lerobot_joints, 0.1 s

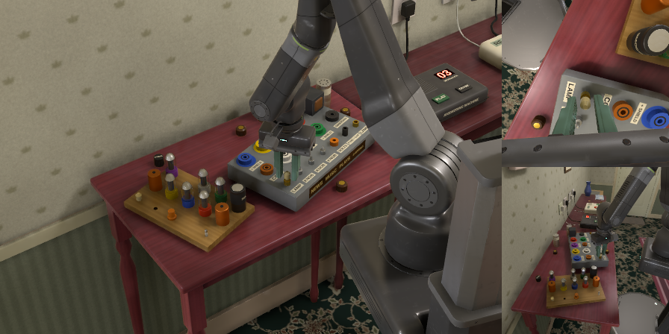R joints -40 38 115 0 27 -105, 368 170 878, 0 0 -100, 58 82 0, 24. Torso joints 494. Camera -954 607 2025, 75 -20 -63, -28 -96 -3
{"j1.pos": -39.6, "j2.pos": 37.9, "j3.pos": 115.0, "j4.pos": -0.3, "j5.pos": 27.1, "j6.pos": -104.8, "grip.pos": 21, "t1.pos": 494.1}

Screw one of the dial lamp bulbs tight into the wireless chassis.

{"j1.pos": -39.7, "j2.pos": 37.9, "j3.pos": 115.0, "j4.pos": -0.3, "j5.pos": 27.0, "j6.pos": -109.7, "grip.pos": 8, "t1.pos": 494.2}
